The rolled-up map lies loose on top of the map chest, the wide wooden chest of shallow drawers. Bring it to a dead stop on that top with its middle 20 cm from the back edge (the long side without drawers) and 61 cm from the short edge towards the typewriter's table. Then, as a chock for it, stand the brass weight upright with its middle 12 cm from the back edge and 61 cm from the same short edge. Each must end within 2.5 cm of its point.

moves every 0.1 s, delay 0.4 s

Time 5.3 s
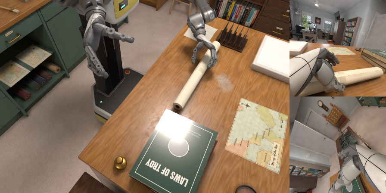C555 R477608359577513437438540432104t509490633i525612635m507613635r489613631e377565411 L571701437469566431417517553066t512490634i524409635m506406635r489406631e575682572

L500506499t501496500i500505500m500505500r500505500
L500501500t501496500i500506500m500505500r500505500
Lt500501500i500501500m500505500r500505500
Lt500494499i500503499m500501499r500506500
Lt501487498i500506498m500502499
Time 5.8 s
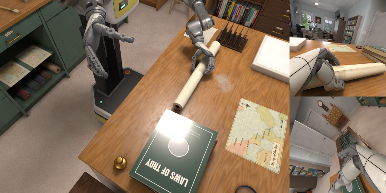C555 R477608359577513437438540432104t509490633i525612635m507613635r489613631e377565411 L570709434470566431417517553052t513484634i524417636m506414635r489414631e573686569

Lt501480497i499509498m500503499
Lt501483497m500504499
Lt501483497i499511499m500506499r500503499
Lt501483497
Lt501484497
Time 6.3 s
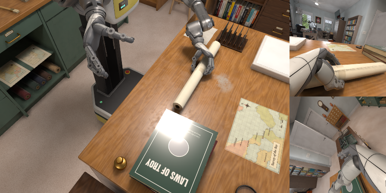C555 R477608359577513437438540432104t509490633i525612635m507613635r489613631e377565411 L570710434470566431417517553047t513482634i525420635m506417635r489422631e572686569

Lt501483497
Lt501483497
Lt501483497
Lt501483497
L499498501t501483497
L497493500t501483497
L493487499t501483497r500502500
L486480496t501483497
L478478492t501483497
L469484488t501483497
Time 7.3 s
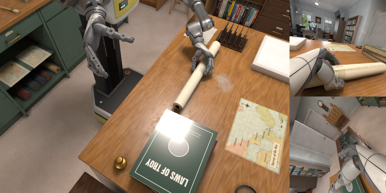C555 R477608359577513437438540432104t509490633i525612635m507613635r489613631e377565411 L570710434470566431417517553046t513481634i525420636m506418635r489422631e572686569

L464494487t500483497
L469503490t500483497r500503499
L479508493t500483497
L489507497t500483497
Lt500483497r500502500
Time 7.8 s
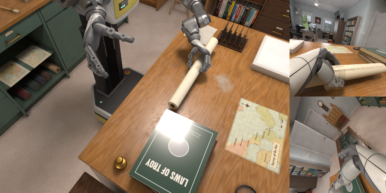C555 R477608359577513437438540432104t509490633i525612635m507613635r489613631e377565411 L563702431470566431417517553046t513481634i525420636m506418635r489422631e571688564

Lt500483497
Lt500483497
L500500502t500483497
L500505502t500483497
L500511502t500483497
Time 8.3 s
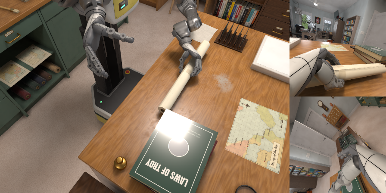C555 R477608359577513437438540432104t509490633i525612635m507613635r489613631e377565411 L552705427470566431417517553046t513481634i525420636m506418635r489423631e566694559

L500512501t500483497
L500509501t500487498i500508498m500504499
L500504501t500496500i500503500m500501500r500501500
L499501502t500501500i500499500m500499500r500499500
L499500502
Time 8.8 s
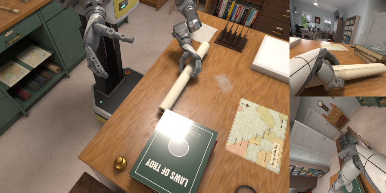C555 R477608359577513437438540432104t509490633i525612635m507613635r489613631e377565411 L552707427470566431417517553046t513481634i525420636m506418635r489423631e565695559

Li500499500m500499500r500499500
L500499501t500500499i500499500m500499500r500499500
Lt500502500i500497500m500497500r500497500
Lt499506500i500491500m500494500r500491500
Lt499508500i500489500m500491500r500486500
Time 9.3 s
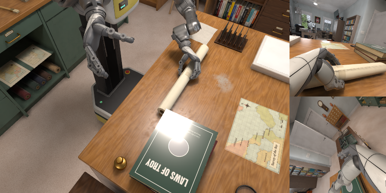C555 R477608359577513437438540432104t509490633i525612635m507613635r489613631e377565411 L552710427470566431417517553049t513483634i525419636m506417635r489422631e564696560

Lt498509500i500489500m500489500r500486500
Lt499506500m500493500r500490500
hold
Rm500499500
Ri498500500m499487501r500493501
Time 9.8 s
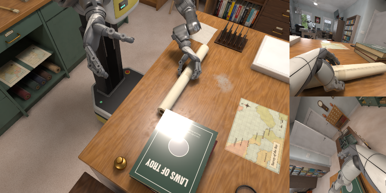C555 R477608359577513437438540432104t509490633i525612635m507613635r489613631e377565411 L552710427470566431417517553062t512489634i525410636m506411635r489413632e564696560

Ri495500500m498454486r499465497
Ri493500499m499443464r500435471
Ri494500499m501453451r500443448
Rm502479464r503470446
Rm501494483r501494473
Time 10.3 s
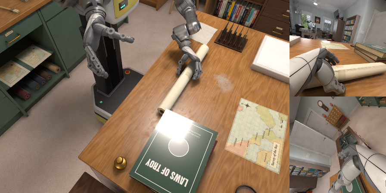C555 R477608359577513437438540432104t509490633i524612635m506609636r489612632e377565411 L552710427470566431417517553075t511495634i525404636m506404635r489403632e564696560

Rm501498493r501499492
Rm500500495r500500496
hold
R499501501t500504501i499493502 L500498502
R498511497500500502500t501507501i499489502e511488503 L500491505
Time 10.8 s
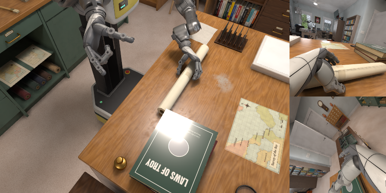C555 R477608359577513437438540432073t509490633i517612634m507547585r489543575e377565411 L552710427470566431417517553075t511495634i525404636m506404635r489403632e564696560

R496522493501501505500t502510500i500487501e527466514 L500483508e503497503
R495532491502501508500t501510500i500489500e546453519 L501474511
R495537491502501509500t501509500i500497500e549465505 L501469514
R494543489502501510500t501504500i500498500e531497476 L504463518t499503500i500496500m500496500r500496500
R492548485503502511500t499500500e507531451 L507459523t499507500i500492500m500493500r500493500
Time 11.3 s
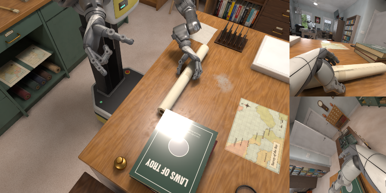C555 R477609358577513437438539432066t509494634i516606636m507547581r489543572e378563412 L552709427470566431417517553075t511495634i525404636m506404635r489403632e564695560

R490552482503502511500t500509500i501489500m500500498r500500499e501544445 L510457528t498510500i500490500m500490500r500490500
R490553482503502512500t500501500i500500499m500500499r500500499 L515461533t498511500i500489500m500489500r500490500
R492552485502502512500t500506500i500495500 L520465538t499509499i500491499m500490500r500491500
R494551486502502512500t500498500i500505500m500500501r500500501 L524468541m500494500
R493552485502502512500r500500501 L524470541
